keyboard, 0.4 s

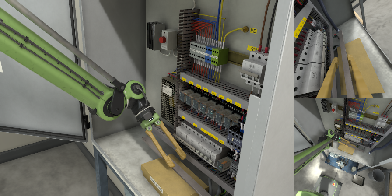R 94 554 757, 57 67 -48, -81 34 -48, 30. Camera 651, 0 41 91, 100 0 0

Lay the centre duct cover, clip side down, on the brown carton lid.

> a2 r24 s29 i9 q1 l13
